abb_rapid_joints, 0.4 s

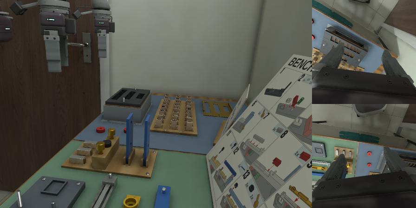R joints -15 15 26 123 0 16 15, 331 -115 203, 0 0 -100, 0 100 0, 94. L joints -5 26 22 102 0 30 5, 438 155 210, 0 0 -100, 0 100 0, 94. Torso joints 806. Base. Camera 454 -740 292, 21 93 -30, 98 -21 5
T_ROB_R: MoveAbsJ [-15.3,14.7,26.5,122.8,0.0,16.0,15.4], vmax, fine, tool0;
T_ROB_R: g_MoveTo 94.0;
T_ROB_L: MoveAbsJ [-5.2,26.0,22.0,101.6,0.0,30.4,5.2], vmax, fine, tool0;
T_ROB_L: g_MoveTo 94.0;
Set_torso [805.6];
Set_base [0.0,0.0,0.0];

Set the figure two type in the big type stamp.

T_ROB_R: MoveAbsJ [-15.3,15.2,26.3,122.1,0.0,16.6,15.2], vmax, fine, tool0;
T_ROB_L: MoveAbsJ [-5.0,26.6,21.8,100.9,0.1,30.9,4.9], vmax, fine, tool0;
Set_base [9.7,3.4,-1.3];
